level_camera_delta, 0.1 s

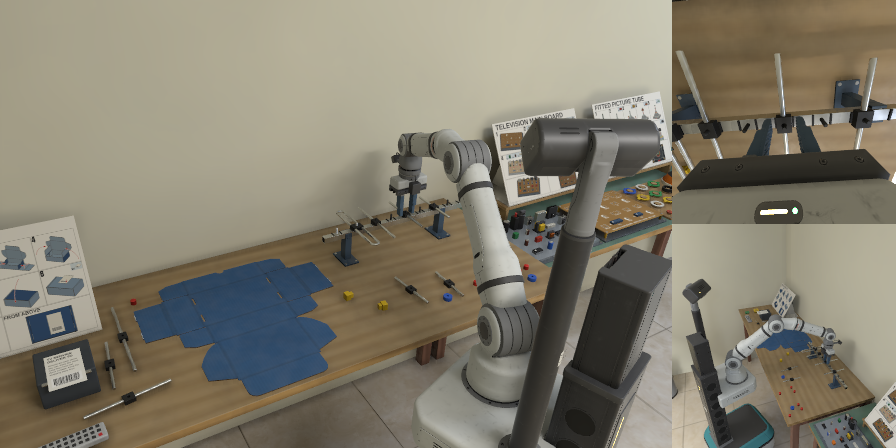R 241 883 1646, -1 100 0, 87 0 48, 34. Base. Camera 1003, 1 49 87, 100 -2 0

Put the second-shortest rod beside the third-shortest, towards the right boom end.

R500469484500500500500
